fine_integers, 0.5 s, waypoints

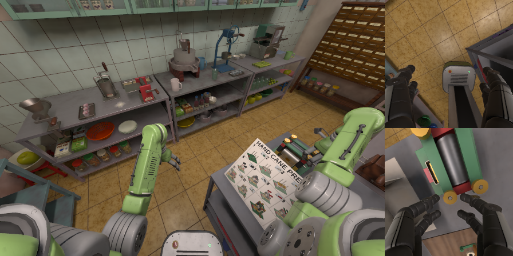R 425 -559 172, -1 0 -100, 14 -99 0, 39, tips 18 -25 146, 18 30 147, -18 25 146, -18 -25 147. L 435 148 88, 0 0 -100, 0 -100 0, 126, tips 18 74 147, 18 -74 147, -18 -74 147, -18 74 147. Base. Camera 113 -1 712, 69 1 -72, 1 -100 0
42482,-55864,17215,-31312,-2265,86,3870,1793,-2512,14612,1842,2958,14682,-1842,2485,14626,-1842,-2498,14669,43451,14783,8807,-31409,-4,29,12610,1842,7400,14658,1842,-7406,14655,-1842,-7406,14654,-1842,7407,14654,0,0,0

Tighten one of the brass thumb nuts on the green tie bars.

42684,-56062,17215,-31317,-2268,80,3054,1793,-2263,14712,1842,2229,14677,-1842,2236,14726,-1842,-2149,14669,43482,14761,8801,-31415,-4,27,12610,1842,7401,14657,1842,-7409,14653,-1842,-7409,14653,-1842,7408,14653,-8,-1,-7
